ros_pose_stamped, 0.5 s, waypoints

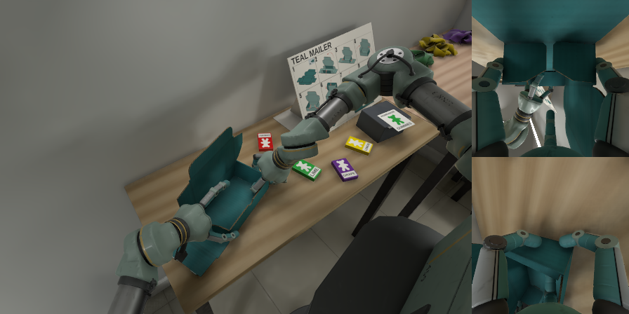R 521 -138 16, 43 7 -90, -86 35 -38, 33, tips 0 -24 133, 21 12 133, -22 13 133. L 515 38 62, 15 -81 -57, 80 44 -41, 137, tips 0 77 147, 67 -40 147, -65 -37 148. Base. Camera 200 252 675, 49 -46 -74, -71 -70 -4
right_pose: {position: {x: 0.5213, y: -0.1379, z: 0.0164}, orientation: {x: -0.562, y: 0.796, z: -0.097, w: 0.203}}
right_gripper: {position: 0.0327}
right_thumb: {thumb_x: 0.0000, thumb_y: -0.0239, thumb_z: 0.1328}
right_index: {index_x: 0.0207, index_y: 0.0120, index_z: 0.1327}
right_middle: {middle_x: -0.0217, middle_y: 0.0130, middle_z: 0.1333}
left_pose: {position: {x: 0.5149, y: 0.0380, z: 0.0623}, orientation: {x: 0.369, y: 0.806, z: -0.378, w: 0.268}}
left_gripper: {position: 0.1375}
left_thumb: {thumb_x: 0.0000, thumb_y: 0.0768, thumb_z: 0.1469}
left_index: {index_x: 0.0675, index_y: -0.0401, index_z: 0.1467}
left_middle: {middle_x: -0.0649, middle_y: -0.0374, middle_z: 0.1481}
base: {forward: 0.0000, left: 0.0000, turn_left: 0.000}

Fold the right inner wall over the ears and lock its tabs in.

right_pose: {position: {x: 0.5213, y: -0.1388, z: 0.0148}, orientation: {x: -0.562, y: 0.796, z: -0.097, w: 0.203}}
right_gripper: {position: 0.0316}
right_thumb: {thumb_x: 0.0000, thumb_y: -0.0240, thumb_z: 0.1329}
right_index: {index_x: 0.0207, index_y: 0.0120, index_z: 0.1329}
right_middle: {middle_x: -0.0197, middle_y: 0.0115, middle_z: 0.1323}
left_pose: {position: {x: 0.5148, y: 0.0383, z: 0.0624}, orientation: {x: 0.370, y: 0.806, z: -0.378, w: 0.267}}
left_gripper: {position: 0.1376}
left_thumb: {thumb_x: -0.0005, thumb_y: 0.0761, thumb_z: 0.1472}
left_index: {index_x: 0.0668, index_y: -0.0375, index_z: 0.1472}
left_middle: {middle_x: -0.0665, middle_y: -0.0382, middle_z: 0.1472}
base: {forward: 0.0000, left: -0.0001, turn_left: 0.000}
